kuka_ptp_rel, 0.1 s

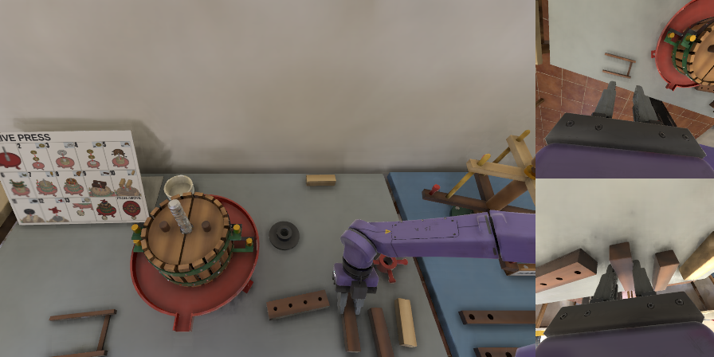R joints 85 50 51 114 75 76 38, 274 -208 30, -47 2 -88, -4 -100 0, 29. L joints 80 122 119 132 63 126 -21, 270 460 362, 0 0 -100, 17 -98 0, 32. Torso joints 794. Base. Head 0 52. Camera 125 0 753, 62 0 -79, 0 -100 0

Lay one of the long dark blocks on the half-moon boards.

R: PTP_REL {A1 1.31, A2 0.76, A3 0.00, A4 1.32, A5 0.07, A6 1.01, A7 -0.02}
R: GRIP(0.0)
